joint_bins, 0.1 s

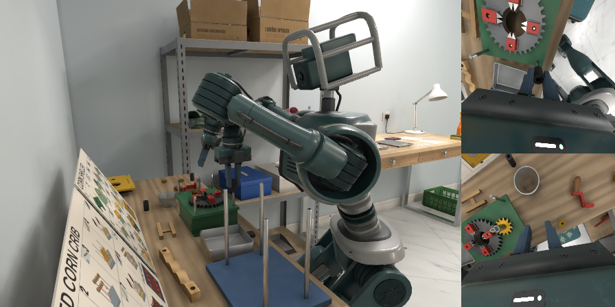R joints 121 60 -111 118 -88 74 43, 457 -239 164, 34 8 -94, 24 -97 1, 28. L joints 121 10 -102 112 -64 74 35, 311 -27 151, 1 0 -100, -86 -50 -1, 19. Torso joints 304. Base. Camera 230 886 455, 9 -97 -22, -100 -9 -2

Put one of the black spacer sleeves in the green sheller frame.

128 128 128 128 128 128 128 65 127 127 127 128 126 127 129 0 128 128 128 128
